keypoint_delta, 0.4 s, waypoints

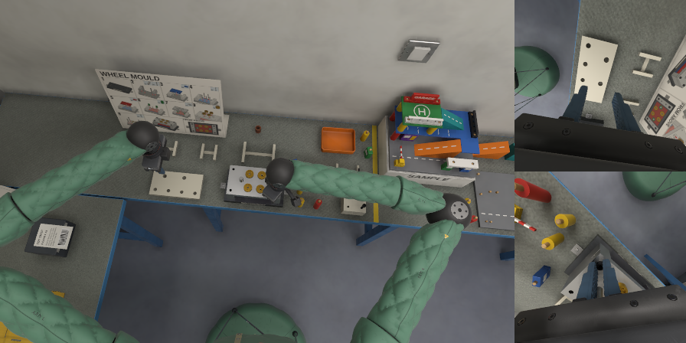R 68 1149 348, 0 100 0, -64 0 -77, 11. L -318 1077 429, 1 100 0, 10 0 99, 42. Base. Camera 1248, 0 94 35, 100 0 0

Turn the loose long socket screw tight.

R500498500501501476500501525 L500500500 B500500500
